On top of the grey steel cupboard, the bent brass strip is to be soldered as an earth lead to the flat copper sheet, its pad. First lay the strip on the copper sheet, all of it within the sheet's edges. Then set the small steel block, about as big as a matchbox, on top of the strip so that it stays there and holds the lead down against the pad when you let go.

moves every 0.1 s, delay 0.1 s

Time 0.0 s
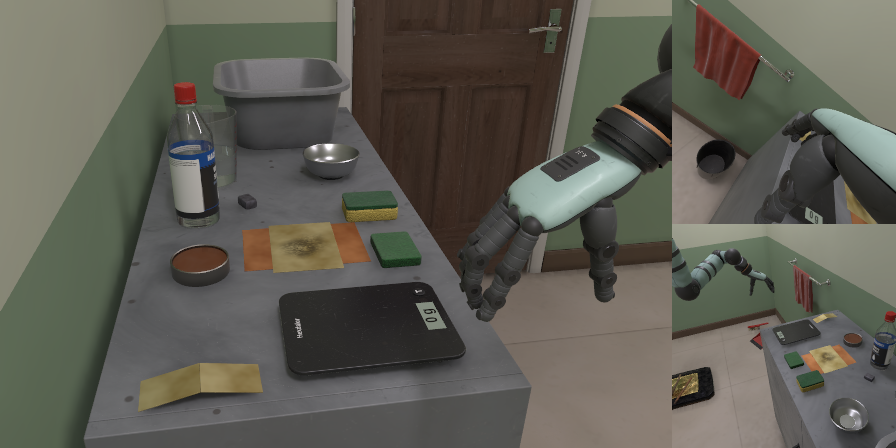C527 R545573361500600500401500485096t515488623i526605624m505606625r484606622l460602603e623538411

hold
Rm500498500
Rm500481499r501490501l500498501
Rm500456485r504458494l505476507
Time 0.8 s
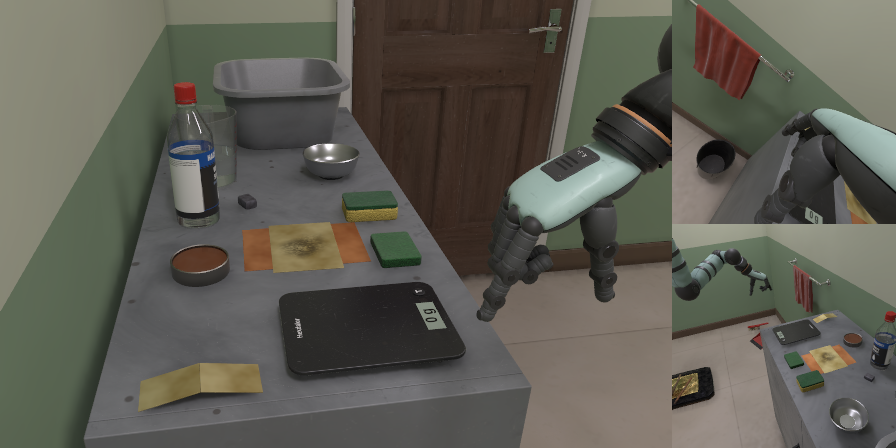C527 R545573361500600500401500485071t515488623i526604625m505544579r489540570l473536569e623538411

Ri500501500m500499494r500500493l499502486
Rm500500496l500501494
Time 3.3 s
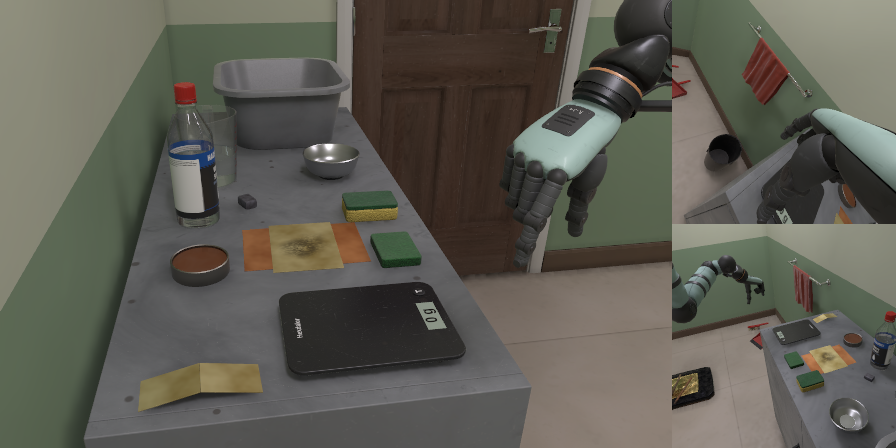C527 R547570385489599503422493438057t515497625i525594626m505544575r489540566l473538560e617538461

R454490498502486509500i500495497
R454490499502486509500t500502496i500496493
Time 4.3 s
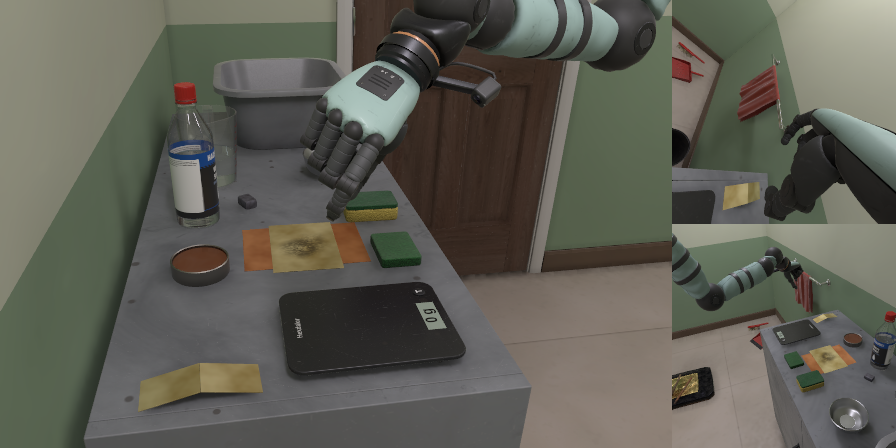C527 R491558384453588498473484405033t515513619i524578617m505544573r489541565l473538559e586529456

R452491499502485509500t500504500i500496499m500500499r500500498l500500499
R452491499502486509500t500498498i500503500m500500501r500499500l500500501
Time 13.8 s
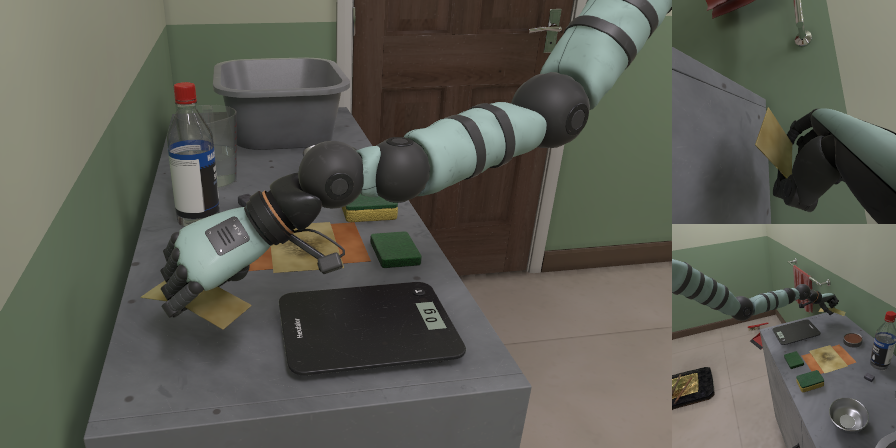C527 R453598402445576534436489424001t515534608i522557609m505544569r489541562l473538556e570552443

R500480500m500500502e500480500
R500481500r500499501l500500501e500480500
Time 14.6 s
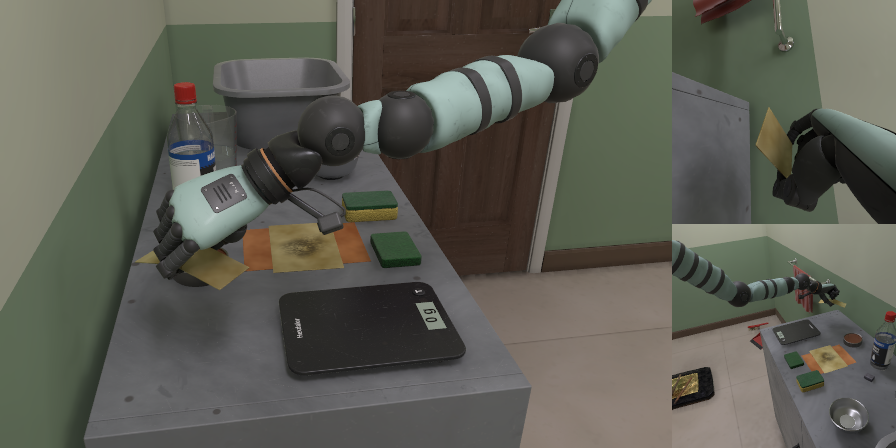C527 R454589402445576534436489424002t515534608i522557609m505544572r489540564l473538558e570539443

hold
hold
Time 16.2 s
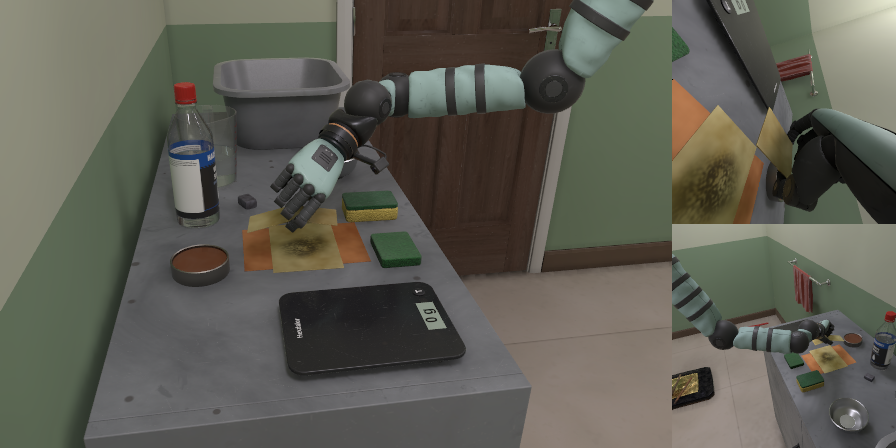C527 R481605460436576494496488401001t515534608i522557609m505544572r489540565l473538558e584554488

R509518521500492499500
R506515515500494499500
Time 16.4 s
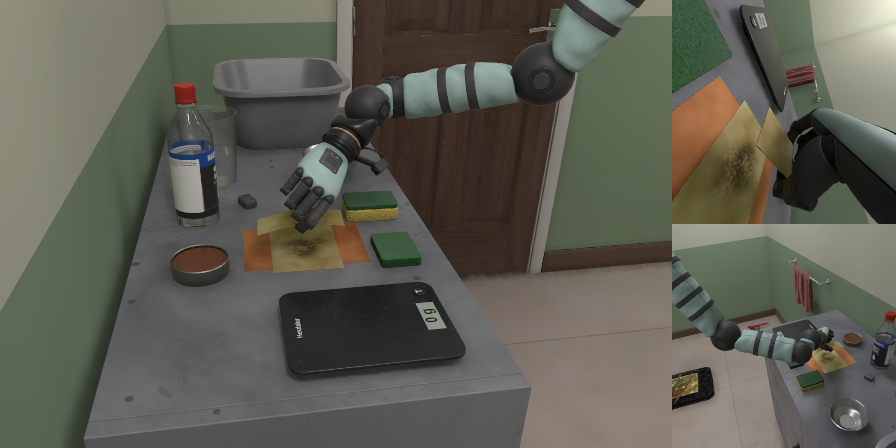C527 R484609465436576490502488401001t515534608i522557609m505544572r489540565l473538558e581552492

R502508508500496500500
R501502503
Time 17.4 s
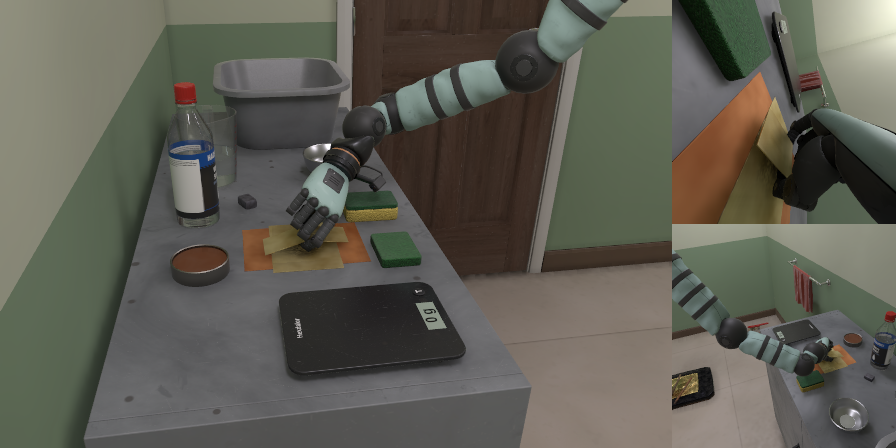C527 R484618467437576487505488401001t515534608i522557609m505544572r489540565l473538558e577549495

hold
hold
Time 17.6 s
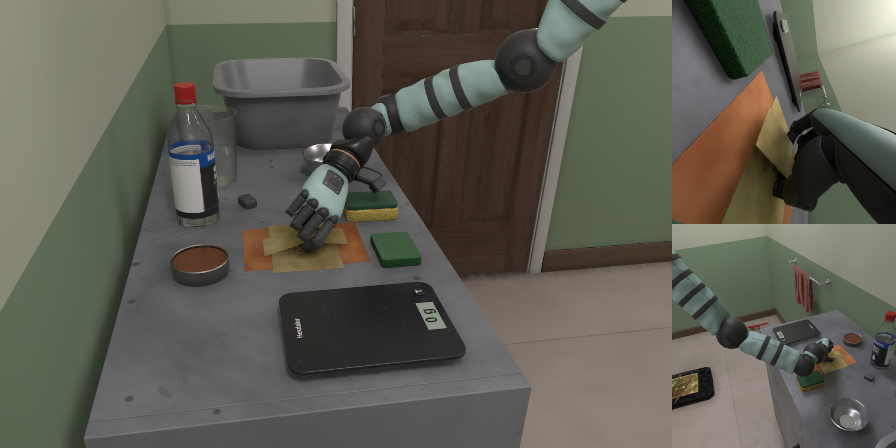C527 R484618467437576487505488401001t515534608i522557609m505544572r489540565l473538558e577549495

hold
R501499500
R502498500t500499500i500501500
R503497500
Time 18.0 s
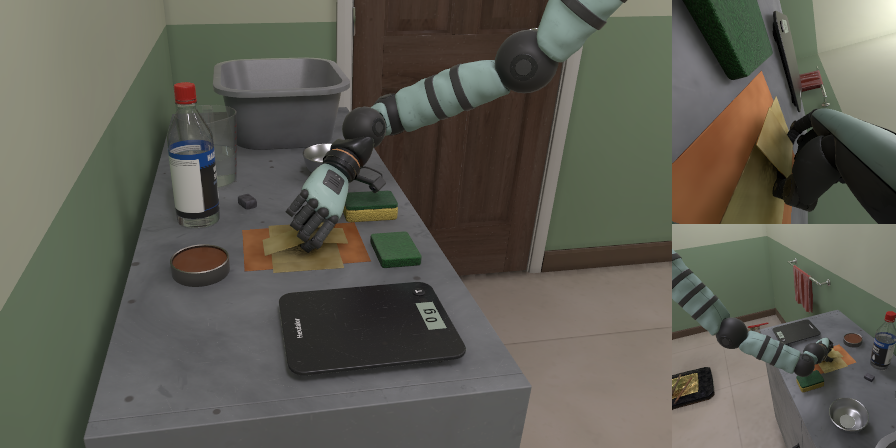C527 R484618467437576487505488401001t515534608i522557609m505544572r489540565l473538558e577549495

R502496501t500498500i500502500
R502497501t500498500i500502500
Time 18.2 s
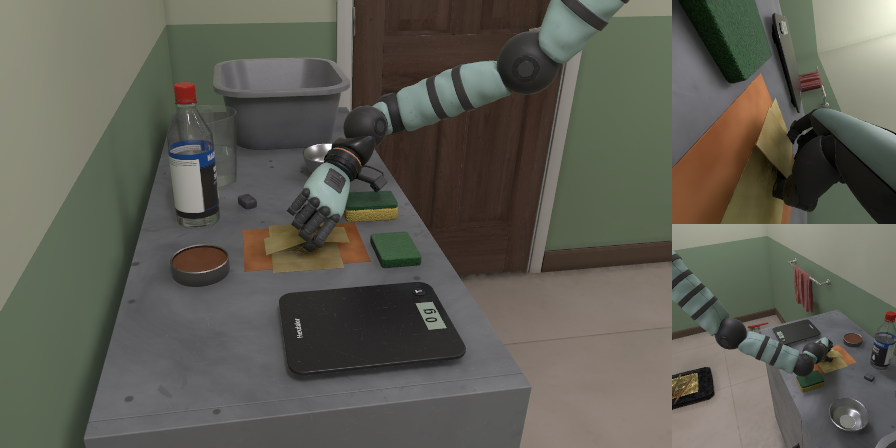C527 R485617467437576487505488401003t515533608i522558609m505544572r489540565l473538558e578550495

R502497501t500494500i501506500
Rt500490500i501511500m500500501l500500501
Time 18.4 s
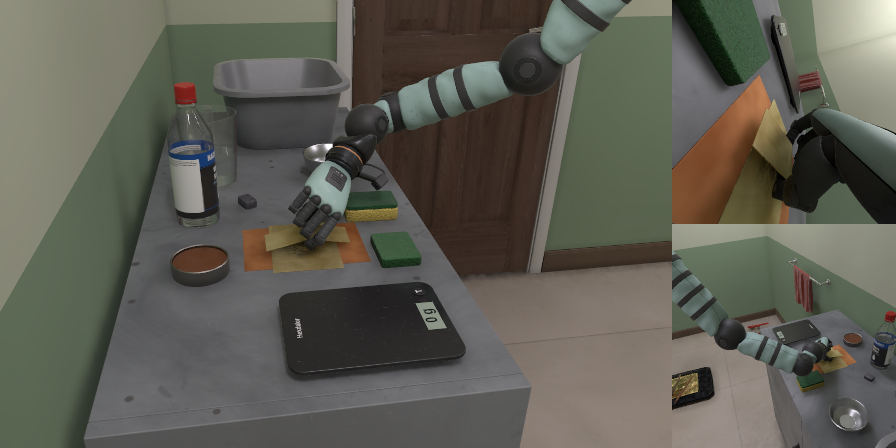C527 R485616467437576487505488401005t516532608i522559609m505544572r489540565l473538558e579550494

Rt500486501i502515500r500500501
R500497500t500484499i502517500m500500501
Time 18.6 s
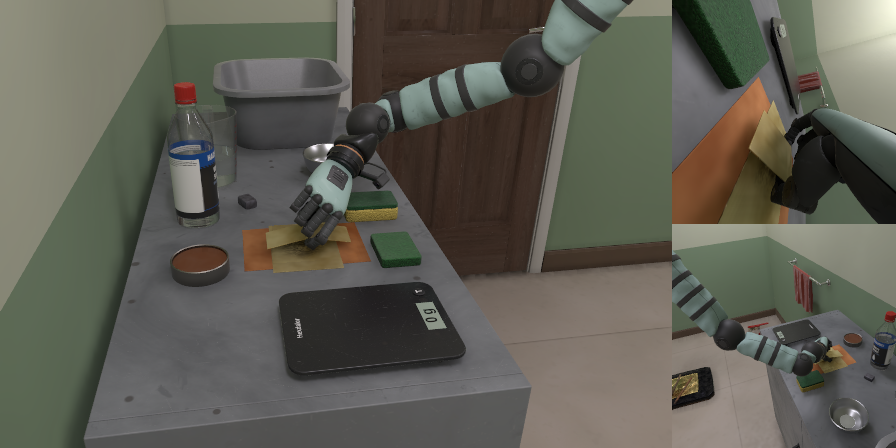C527 R486616467437576487505488401016t516525608i523567609m505544573r489540565l473538559e579551494

R500490500t500484500i501511501m500500501
R499483502t500485504i501507506
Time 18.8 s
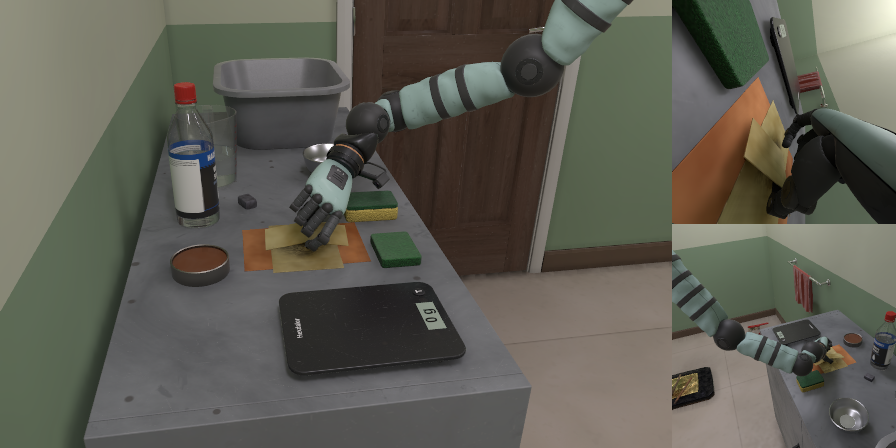C527 R486615467437576487505488401031t516515608i524578609m505544573r489540566l473538559e580551494

R495479507500503500500t500484509i500505510
R490478513500507499500t499495508
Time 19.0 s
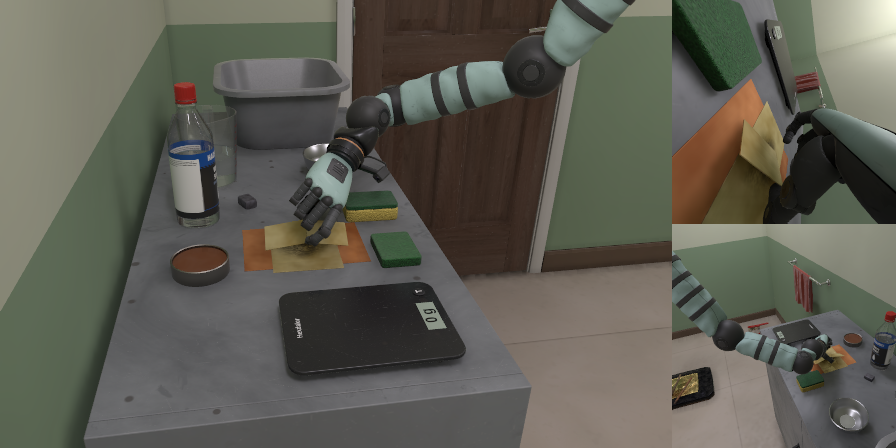C527 R485610469436576489503488401046t516502614i524583616m505544574r489540566l473538559e581551494

R485482520500512499500t500505504i500501503
R479486526500516500500t500508501
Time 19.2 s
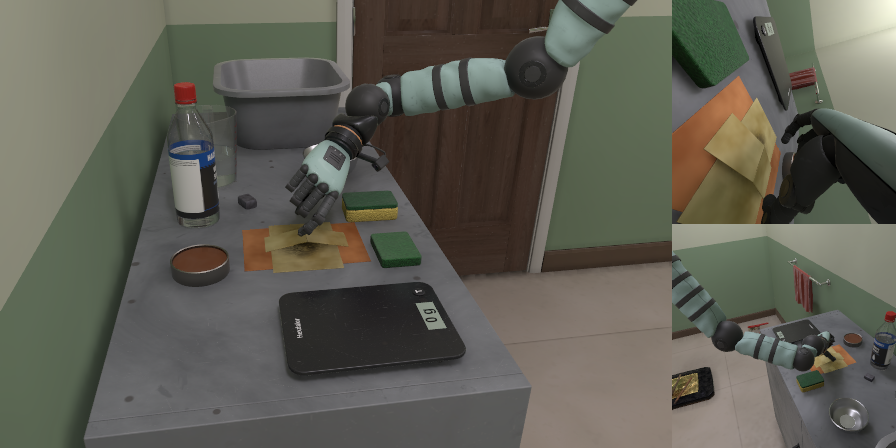C527 R483606472437577492498488401048t515501618i524585619m505544574r489540566l473538559e582552495

R477492529501517500500t500506500
R476495530501517500500
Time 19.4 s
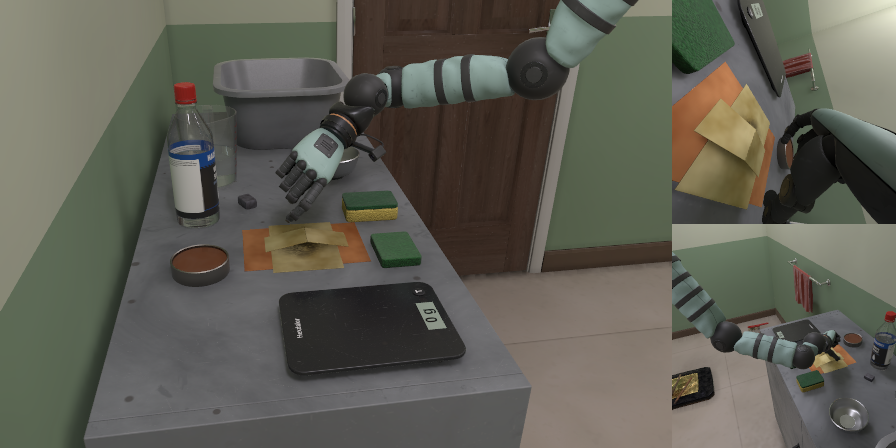C527 R478604478436577500485488402042t516507618i524584619m505544574r489540566l473538559e582552495

R475497531500517500500
R476500531500517500500
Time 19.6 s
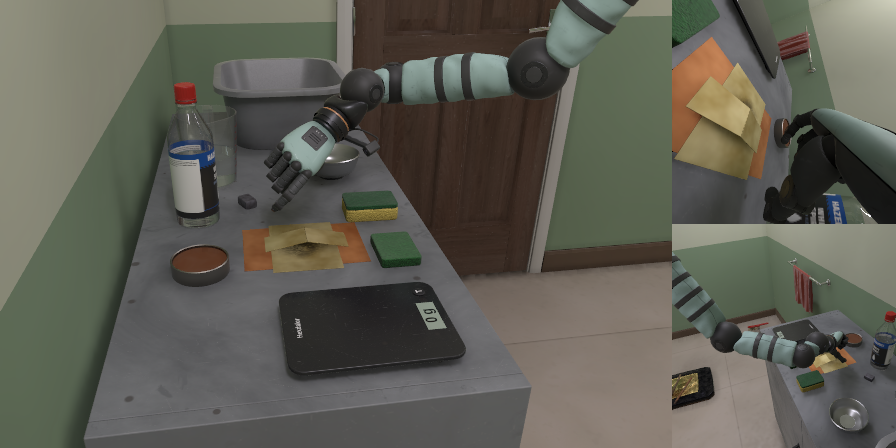C527 R473603485437577509473489404040t515509618i524584619m505544574r489540566l473538559e581551495

R476501530501517500500
R478502527501516500500
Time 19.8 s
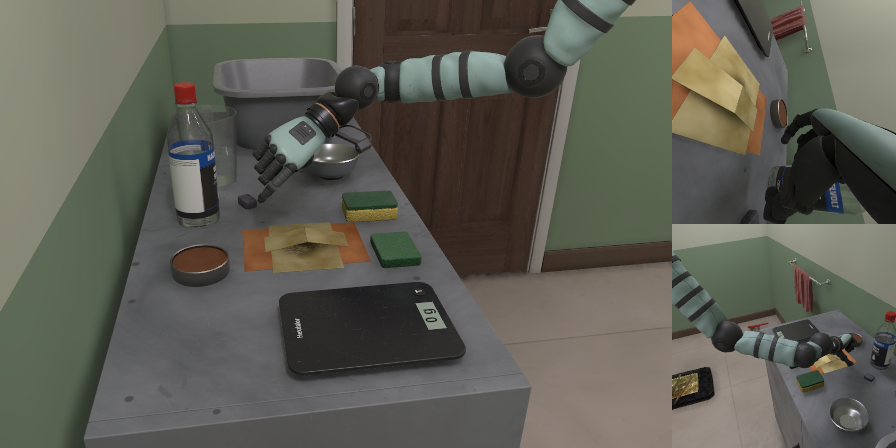C527 R467603493439577517461489409040t515509618i524584619m505544574r489540566l473538559e580551496

R480503524501515500500
R482504522500513500500
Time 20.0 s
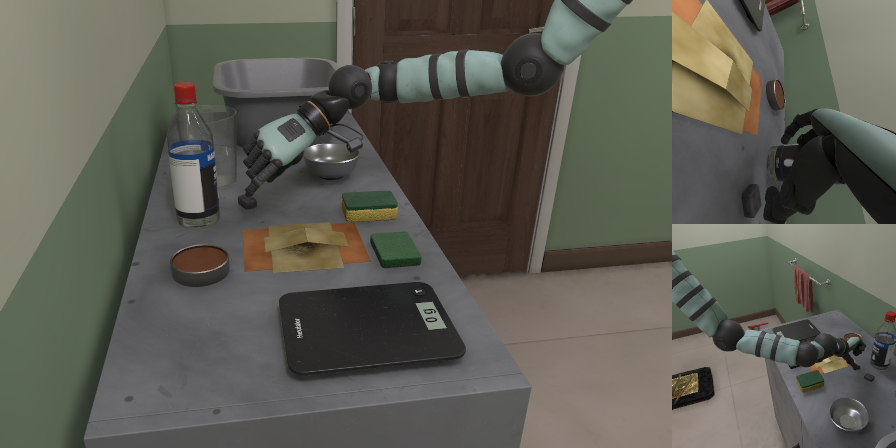C527 R463603499442578524450489414040t515509618i524584619m505544574r489540566l473538559e578550495

R485506518500511500500
R488508516501510500500
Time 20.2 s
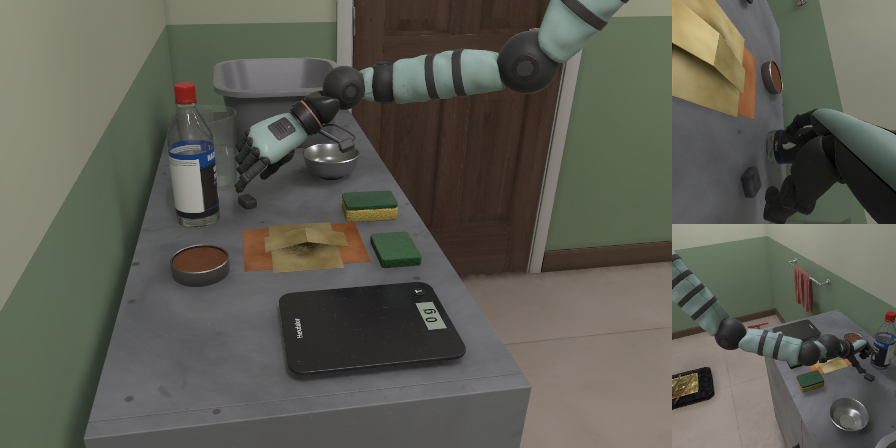C527 R459604504444578529442489419040t515509618i524584619m505544574r489540566l473538559e576548496

R490509511501508500500
R492508508500506500500
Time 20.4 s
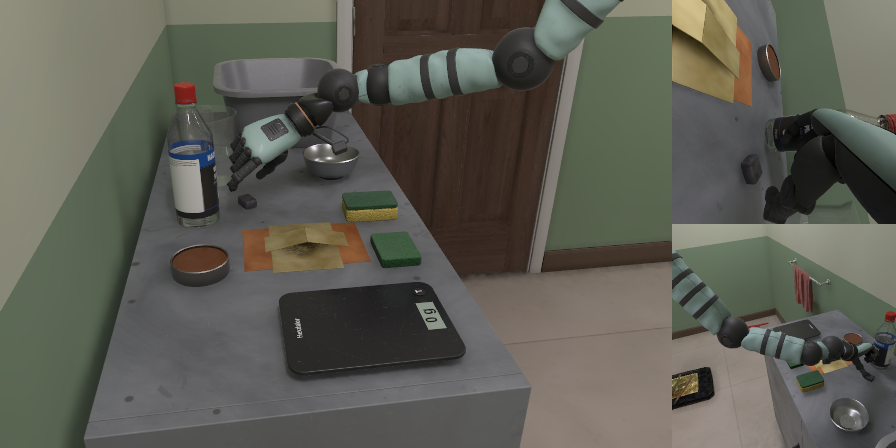C527 R457607508447578534436490424040t515509618i524584619m505544574r489540566l473538559e575547495

R496504505
hold
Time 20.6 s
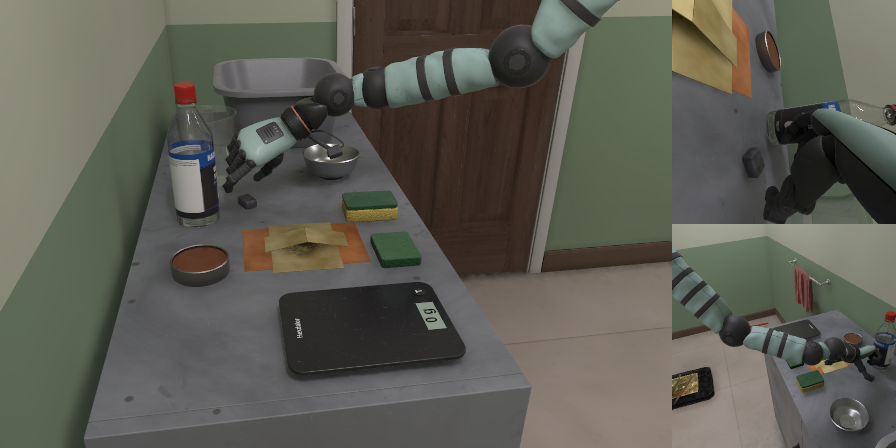C527 R456608509448578535434489426040t515509618i524584619m505544574r489540566l473538559e574547496

hold
hold
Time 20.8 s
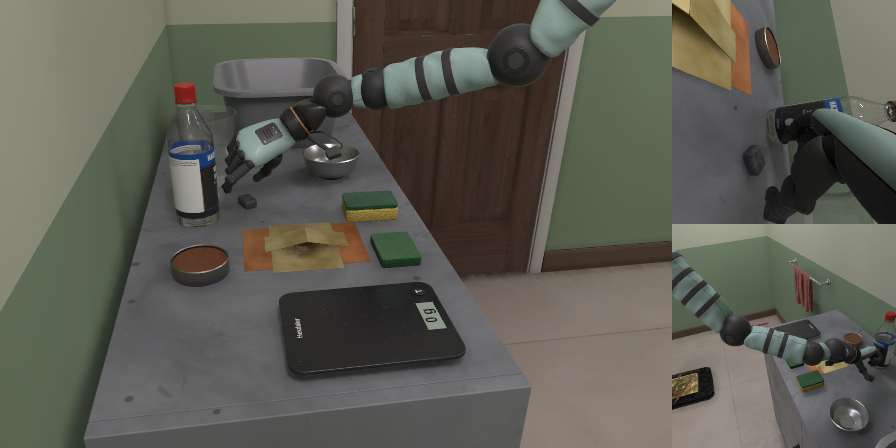C527 R456608509448578535434489426040t515509618i524584619m505544574r489540566l473538559e574547496

R500508500t500501498i500498498
R500517500t500504493i500495493
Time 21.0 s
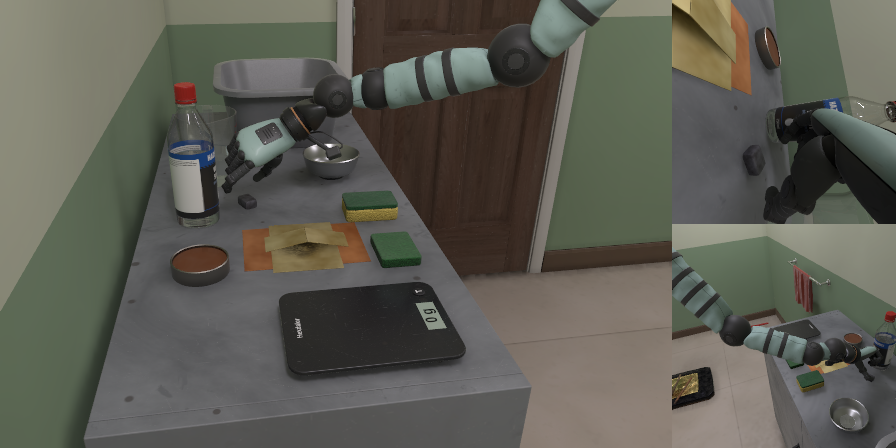C527 R456610509448578535434489426038t516510617i524582617m505544574r489540566l473538559e573546496

R500518499t500504493
R500516499t500505493i500496494
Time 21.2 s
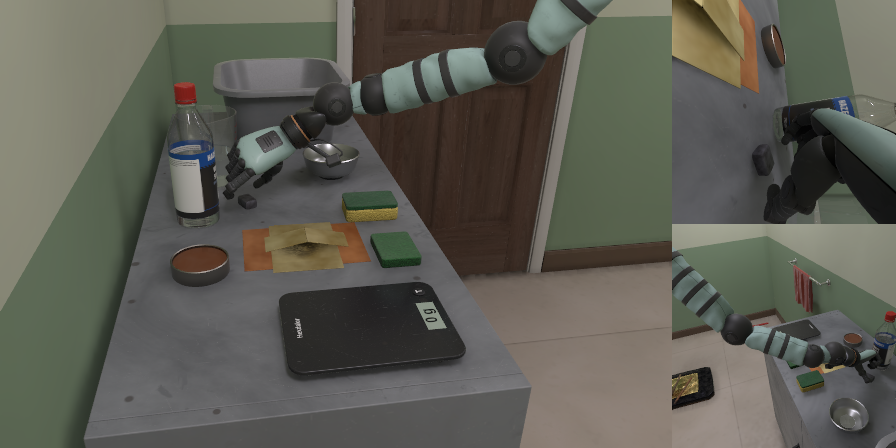C527 R456614509448578535434489426033t516513611i524579612m505544574r489540566l473538559e572545496

R500513500t500503500i500498500
R500510500t500506499i500494498m500500498r500500498l500500499
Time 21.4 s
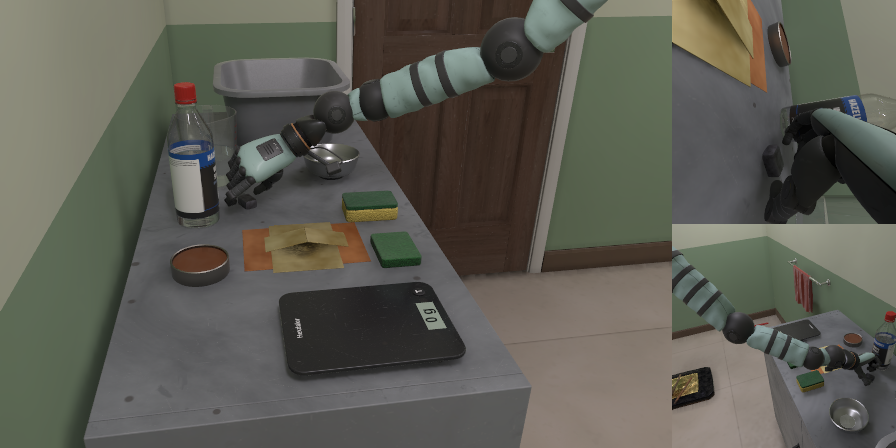C527 R456616509448578535434489426031t516515610i524578611m505544574r489540566l473538559e570544497

R500506500t500501500i500499500m500499500r500500501l500500501
Rt500504498i500497498m500500499r500500499l500500499
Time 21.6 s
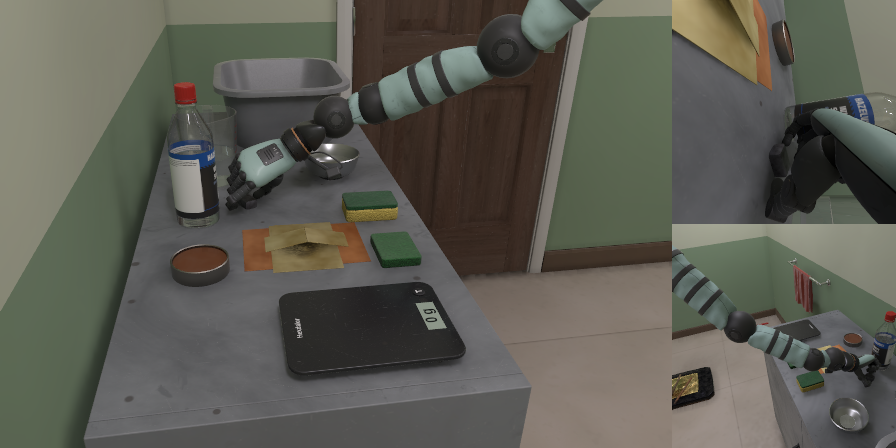C527 R456618509448578535434489426027t516517610i523575611m505543573r489540566l473538559e569543497

Rt500498498i500503499m500500501r500500501l500500501
Rt500498499m500500501
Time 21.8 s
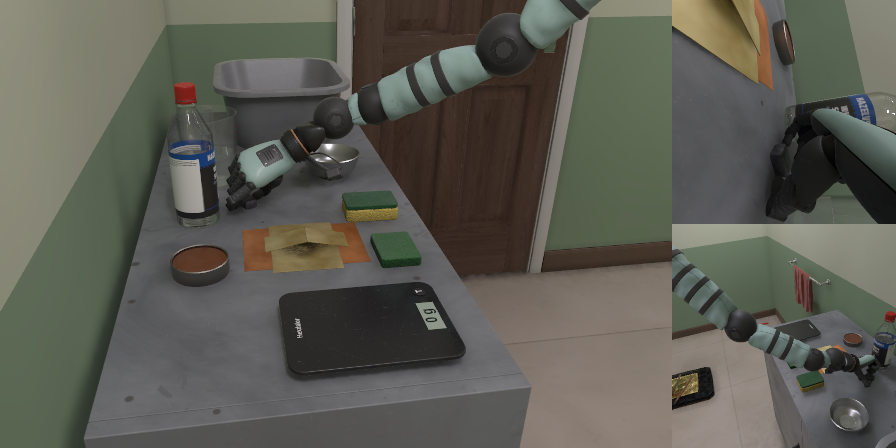C527 R456618509448578535434489426026t516518609i523575610m505544573r489540565l473538559e569543497

Rt500502500i500498500
Rt500507500i499492500
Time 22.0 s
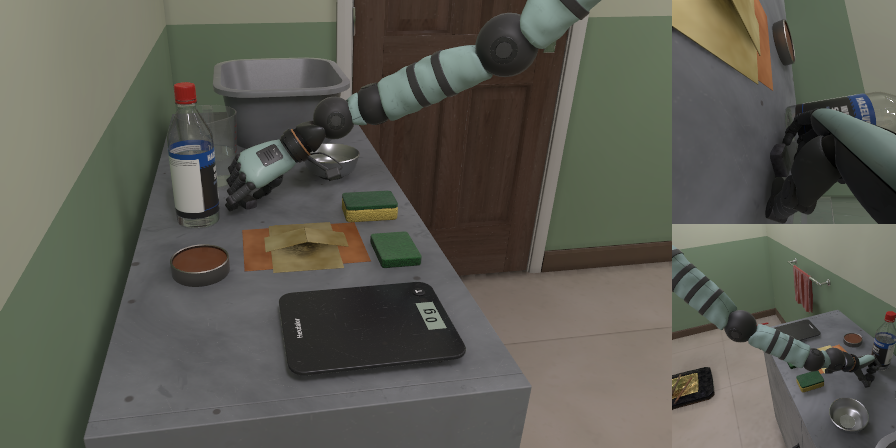C527 R456618509448578535434489426028t516517609i524576610m505543574r489540566l473538560e569543497

Rt500510500i499489500
Rt500511500i499489500
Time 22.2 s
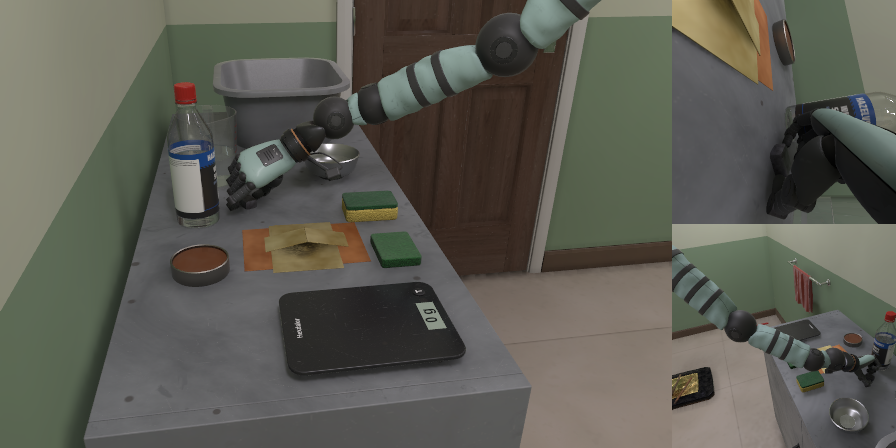C527 R456618509448578535434489426016t516524609i523567610m505543574r489540566l473538560e569543497

Rt500506500i499490500
Rt500497499i500499499m500500499l500500499
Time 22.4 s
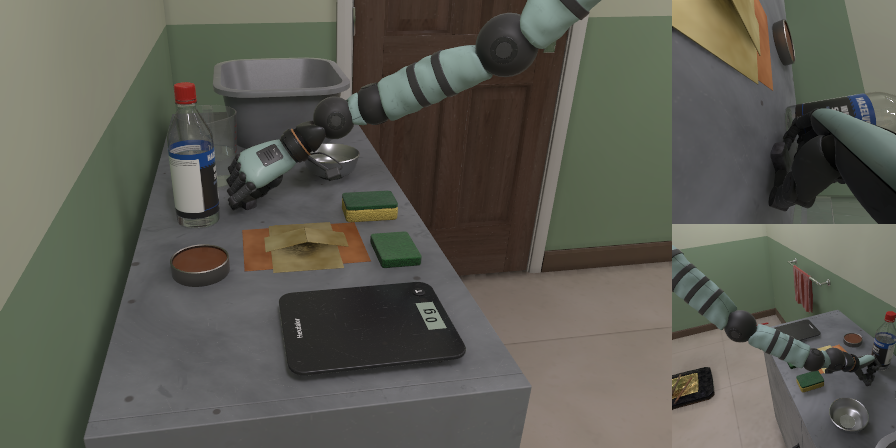C527 R456618509448578535434489426012t515527609i522563610m505543574r489540566l473538560e569543497

Rt501499498i500499497m500500497r500500497l500500498
Rt501502498i500498497l500500497
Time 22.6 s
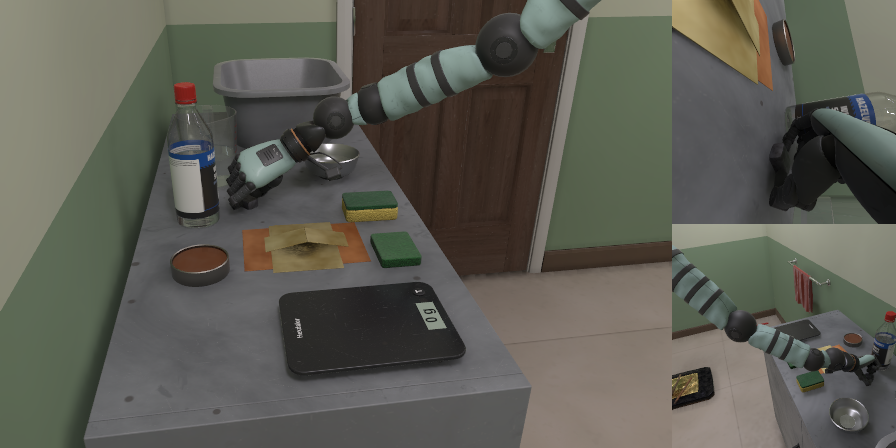C527 R456618509448578535434489426013t516525608i522563608m505543572r489540564l473538558e569543497

R500499500t501506498i500494498m500500497r500500497
R500492500m500500497r500500497l500500498
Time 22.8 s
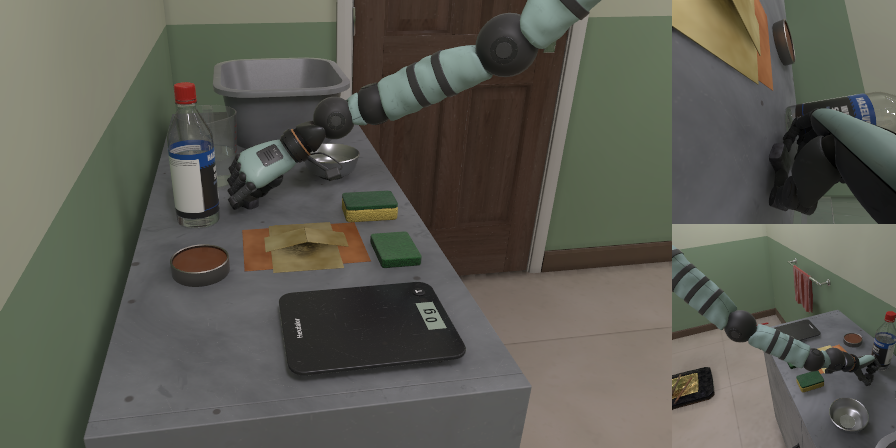C527 R456617509448578535434489426011t516527608i522562608m505544570r489540563l473538557e569543497

R501484499t500506499i499494499m500500497l500500498
R505477493501501499500m500500497r500500497l500500498
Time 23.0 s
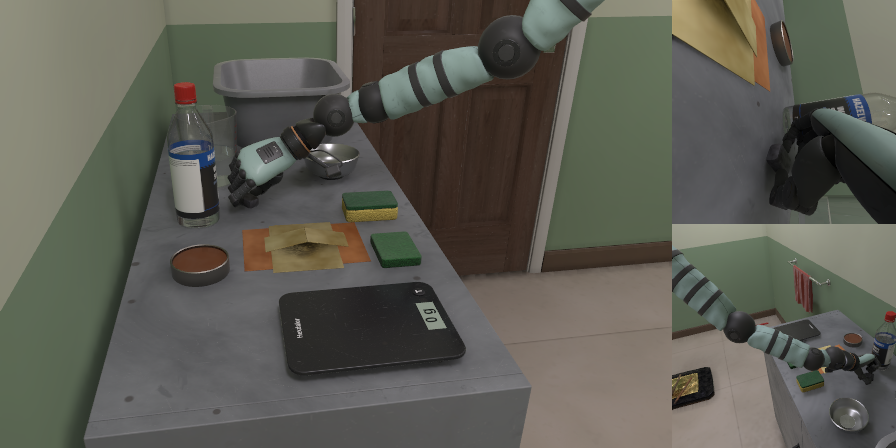C527 R456613509448578536433490426011t515527608i522561609m505544568r489540561l473538555e571545496

R510473485501501497500t500507498i499494498m500500497r500501497l500500498
R519477472501500495500i499493498m500500497l500501498
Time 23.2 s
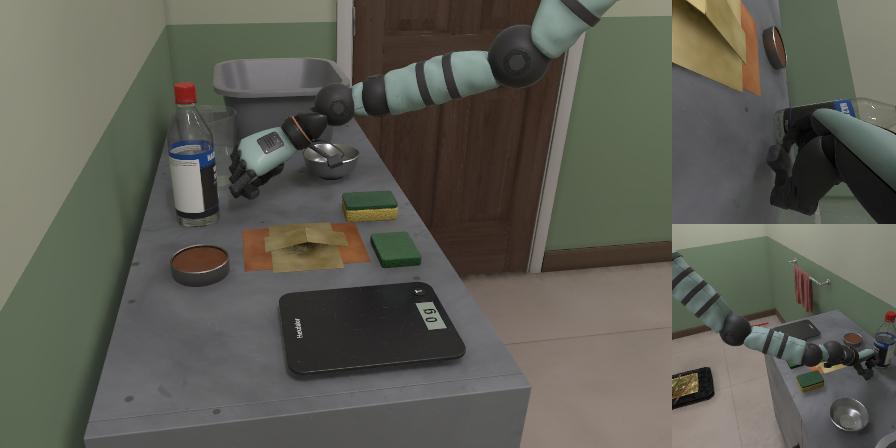C527 R458609506450579536433491426010t515527608i522561609m505544567r489541559l473538554e576549493

R525483464501500494500t501507498i499493497m500500497r500501497l500501498
R529492459501500494500
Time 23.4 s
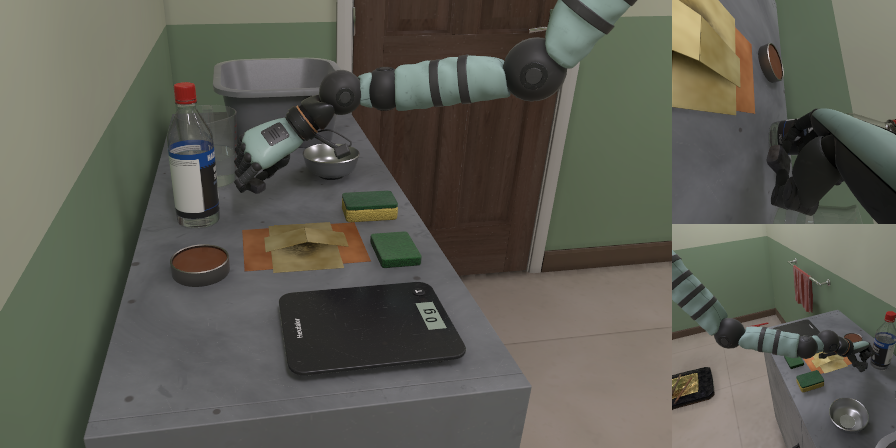C527 R464605498454581537433495426010t514527608i522561610m505544565r488541558l473539553e583554488

R528496460502500494500m500501498r500501498l500501498
R526499462501500494500
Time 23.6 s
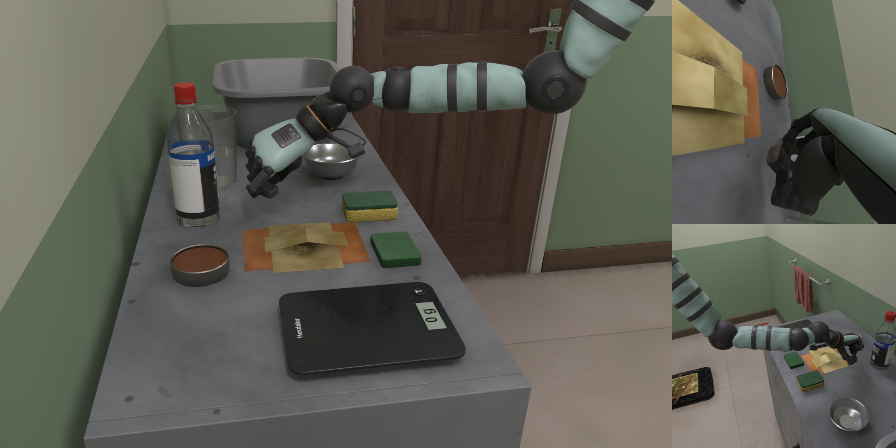C527 R471604487458583538433500426010t514527609i522561610m505544563r488542556l472539552e588557483

R524502466501500495500
R520505472501500496500
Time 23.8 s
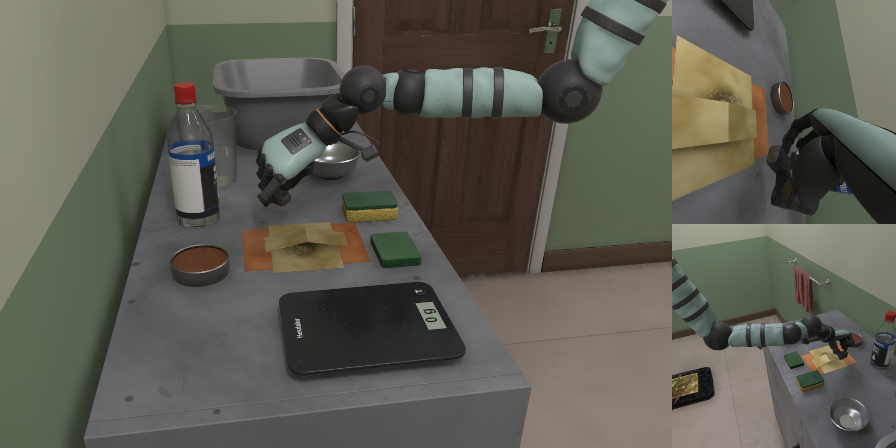C527 R475605481461584538433502426011t514527609i522561610m505545563r488542556l472540551e593559480

R517507476500500496500
R512509482500500496500
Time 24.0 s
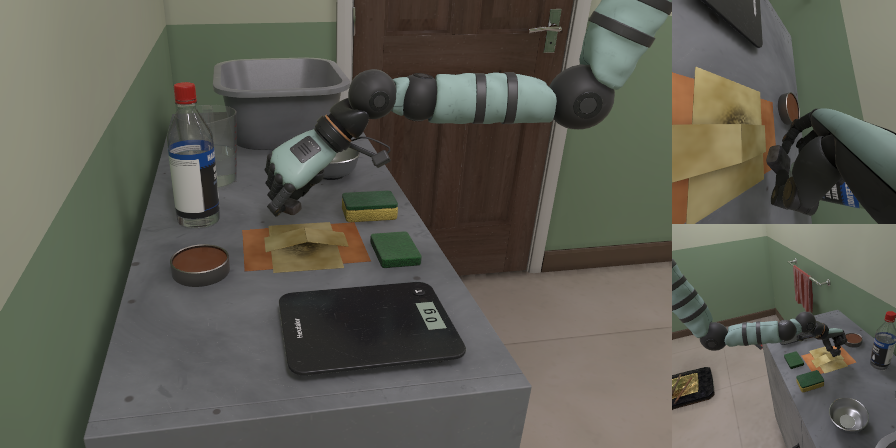C527 R480607474464585538433505426011t514527609i522561610m505545563r488542556l472540551e596560478

R509510487500500497500
R505506493
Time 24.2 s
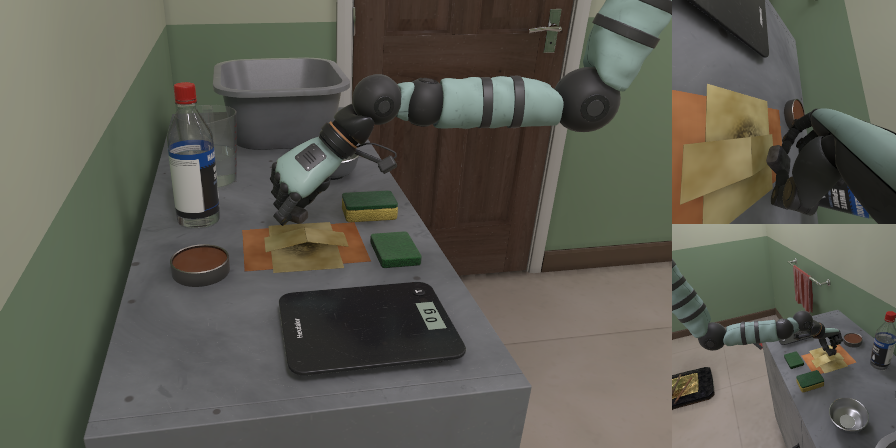C527 R482609472466586538433506426011t514527609i522561610m505545563r488542556l472540551e597560477

hold
hold
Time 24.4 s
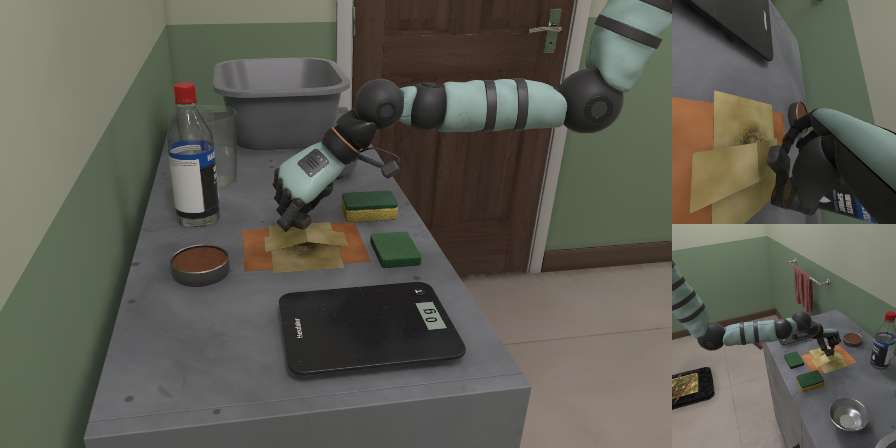C527 R482609472466586538433506426011t514527609i522561610m505545563r488542556l472540551e597560477

hold
R498506500
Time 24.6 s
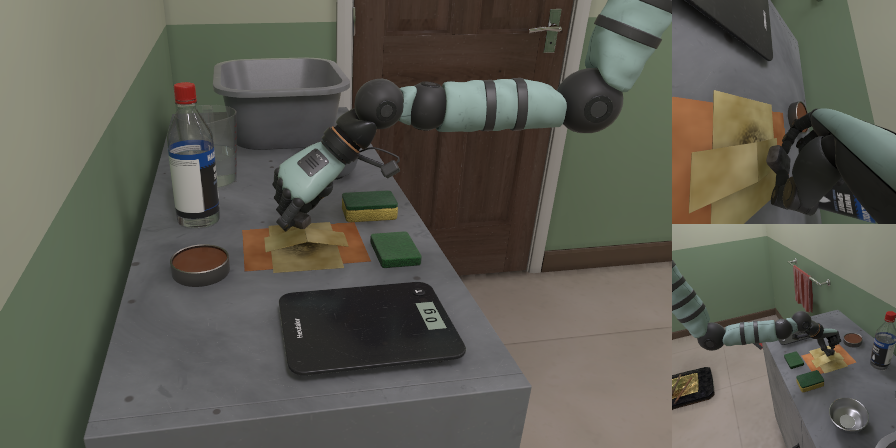C527 R482609472465586538433506426011t514527609i522561610m505545563r488542556l472540551e597560477

R497513500499499500500t503507497r500501500l500501500
R498513500
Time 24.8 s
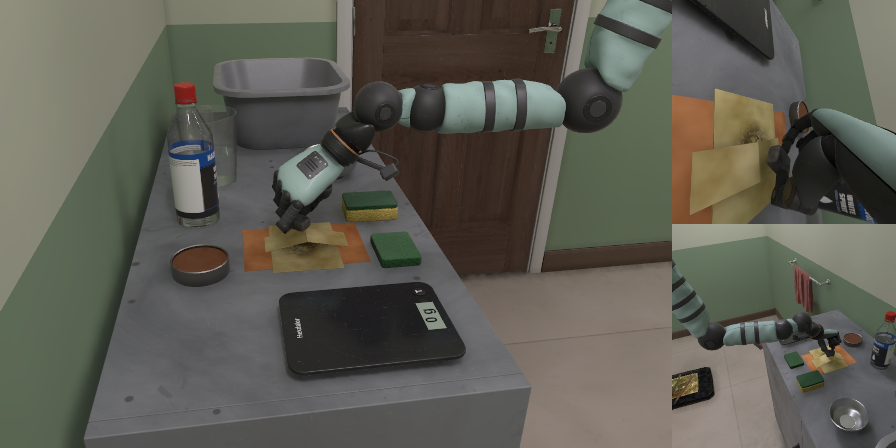C527 R481612472465586538433506426011t515527609i522561610m505545563r488543556l472540551e596560477

R499509500
R500505500
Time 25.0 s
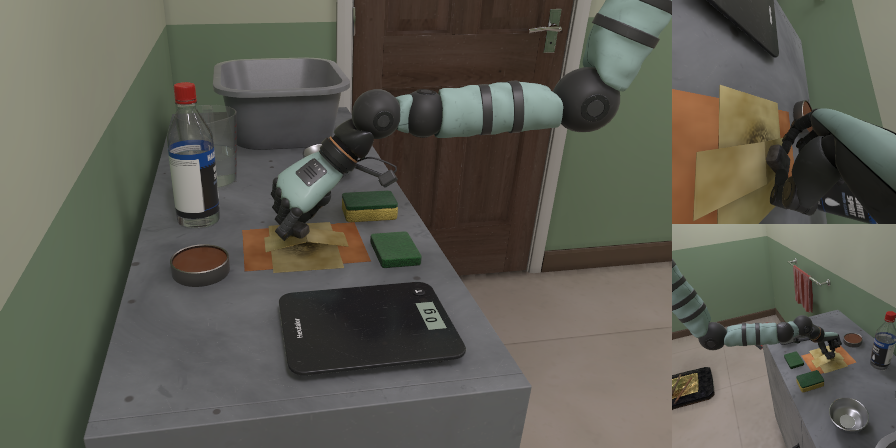C527 R481614472465586537433505426011t516527609i522561610m505545563r488543556l472541551e596560477

hold
hold
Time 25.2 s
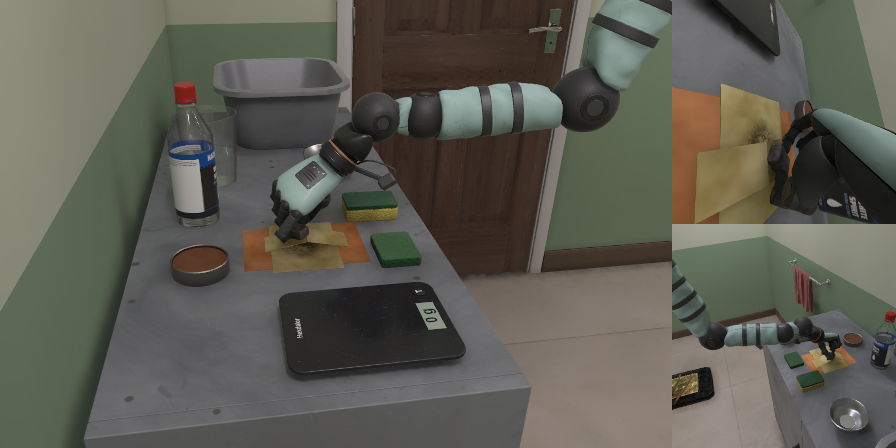C527 R481614472465586537433505426011t516527608i522561609m505545563r488543556l472541551e596560477

hold
Rt501504499i500496498
Rt501500500i500499500
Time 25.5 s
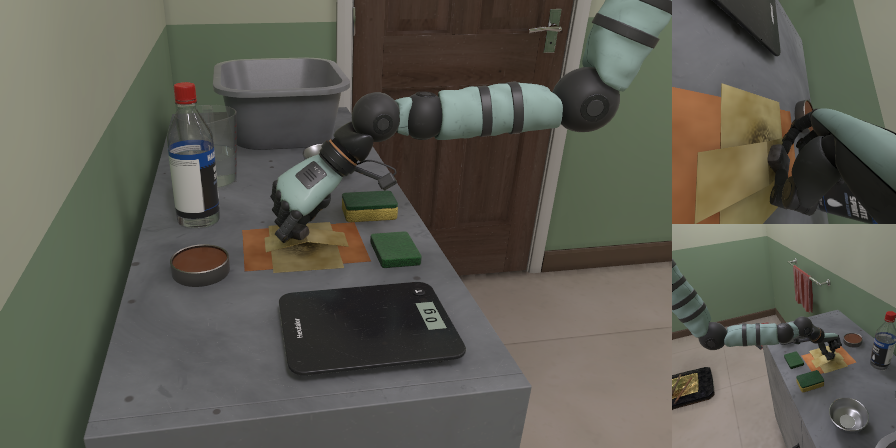C527 R481614472465586537433505426011t516527608i522561609m505545563r488543556l472541551e596560477

Rt500499500i500501500
hold
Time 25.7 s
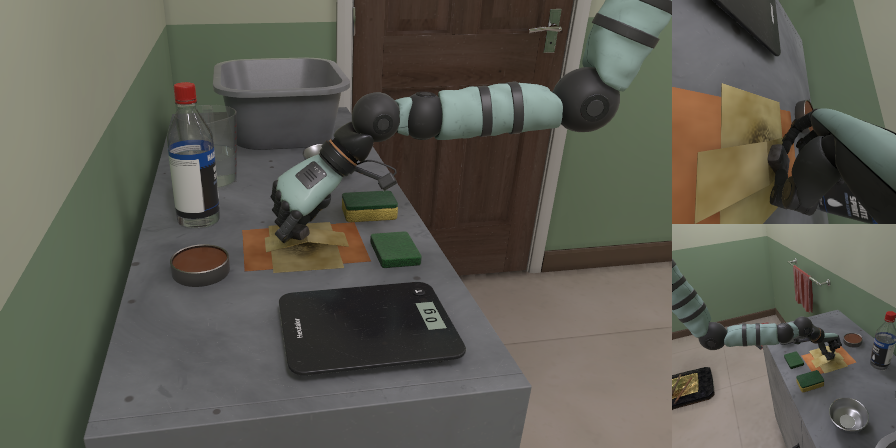C527 R481615472465586537433505426012t516526609i522562610m505545563r488543556l472541551e596560477

Rt500499500i500501500
Rt500498500i500501500
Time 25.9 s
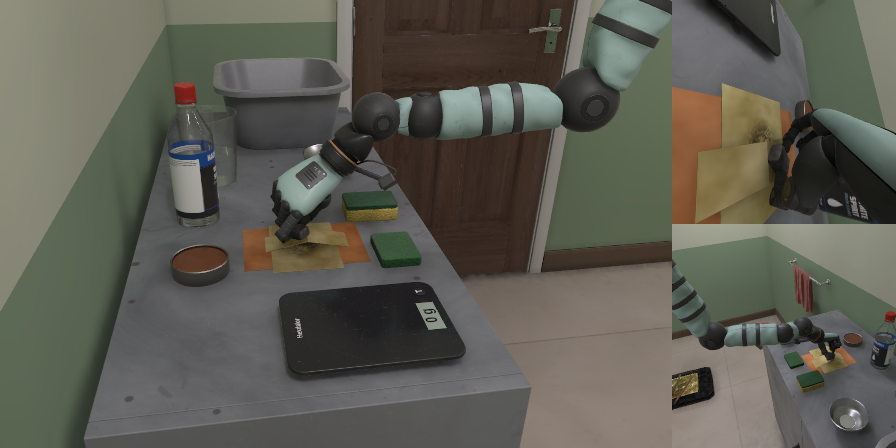C527 R481615472465586537433505426013t516526609i522563610m505545563r488543556l472541551e596560477

Rt500494500i500505500m500500501
Rt500492501i501510499m500499505r500498504l500498504
